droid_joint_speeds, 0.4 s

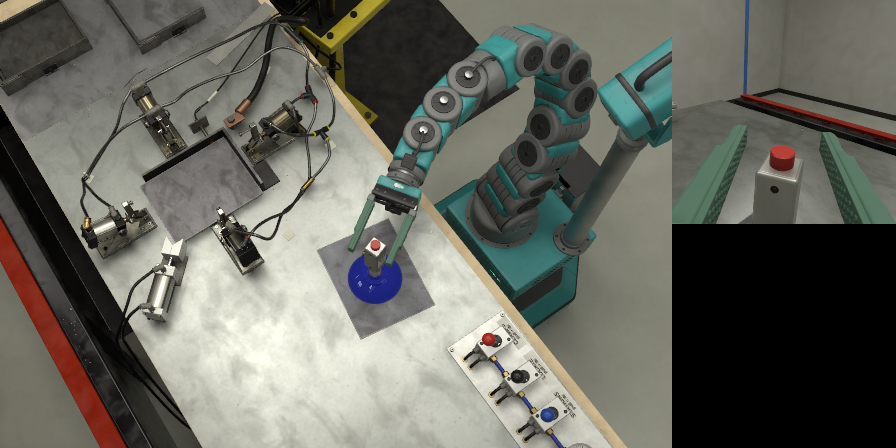R joints 9 -8 15 29 -122 -9 -86, 503 75 1028, 84 54 -2, 54 -84 0, 60. Torso joints 196. Camera 802 502 2370, -19 -35 -92, -83 56 -4

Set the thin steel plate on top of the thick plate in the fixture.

[-0.07, -0.03, 0.08, 0.06, 0.01, 0.14, -0.13, 0.25, 0.000]
